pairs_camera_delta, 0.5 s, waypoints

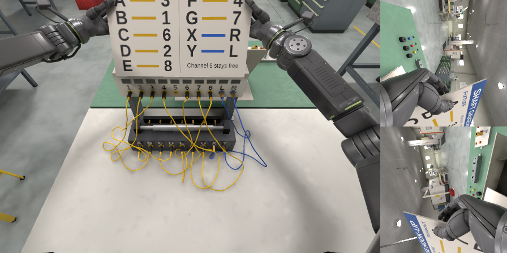R 162 -357 514, -70 -66 -27, 1 -39 92, 17, tips 13 22 105, 18 49 105, 4 53 105, -10 53 102, -24 47 92. L -222 -358 517, 83 -52 -22, 0 39 -92, 16, tips 13 -22 105, 18 -48 105, 4 -52 105, -10 -54 102, -24 -57 92. Base. Head 0 53. Camera 671, 0 -60 -80

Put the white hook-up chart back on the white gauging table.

R: position x=+0 y=+0 z=+1 grip=-6 thumb thumb_x=+0 thumb_y=-2 thumb_z=+0 index index_x=+0 index_y=-7 index_z=+0 middle middle_x=+0 middle_y=-9 middle_z=+0 ring ring_x=+0 ring_y=-9 ring_z=+0 little little_x=+0 little_y=-3 little_z=+0 | L: position x=+0 y=+0 z=+1 grip=-8 thumb thumb_x=+0 thumb_y=+0 thumb_z=+0 index index_x=+0 index_y=+6 index_z=+0 middle middle_x=+0 middle_y=+9 middle_z=+0 ring ring_x=+0 ring_y=+9 ring_z=+0 little little_x=+1 little_y=+11 little_z=+0 | base forward=+0 left=+0 turn_left=+0.0
